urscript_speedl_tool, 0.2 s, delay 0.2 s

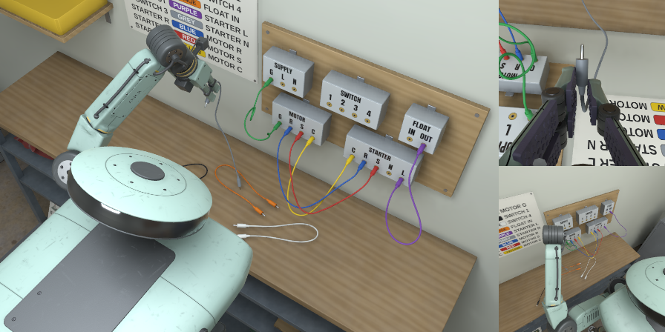R -118 984 1068, 30 88 38, -85 7 52, 11. Base. Camera 1410, -1 77 64, 100 1 0

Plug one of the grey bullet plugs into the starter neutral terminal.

speedl(in_tool([0.000, 0.000, 0.000, 0.00, 0.00, 0.00]), a=5)
rq_move(255)
set_base([0.000, 0.000, 0.00])
